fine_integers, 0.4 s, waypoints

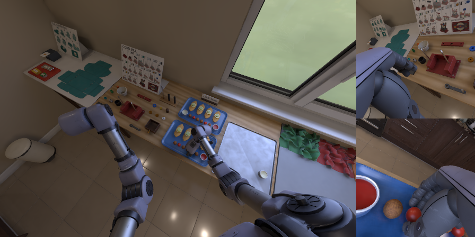R 363 -210 23, 0 0 -100, -38 93 0, 27, tips 15 24 124, 22 65 125, 5 67 125, -12 41 61, -27 39 55. L 608 166 390, 0 0 -100, -100 0 0, 96, tips 15 12 123, 26 -105 124, 5 -106 125, -16 -106 122, -40 -102 103. Base. Camera 219 -28 913, 44 -20 -88, -42 -91 0
36336,-21040,2273,6015,-30818,48,2734,1526,2366,12432,2207,6507,12532,500,6693,12546,-1153,4125,6060,-2734,3863,5521,60797,16560,39031,-22213,22213,0,9600,1502,1196,12309,2592,-10541,12444,500,-10618,12530,-1611,-10633,12168,-3972,-10201,10319,0,0,0

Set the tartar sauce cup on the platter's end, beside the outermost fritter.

34896,-22606,5589,5947,-30835,51,6111,1524,609,12437,2386,8487,12540,500,8504,12552,-1142,4015,6539,-2725,3732,5936,60796,16554,39033,-22213,22214,-1,9600,1500,1195,12309,2592,-10541,12444,500,-10617,12531,-1611,-10633,12168,-3972,-10201,10319,-2,-1,0
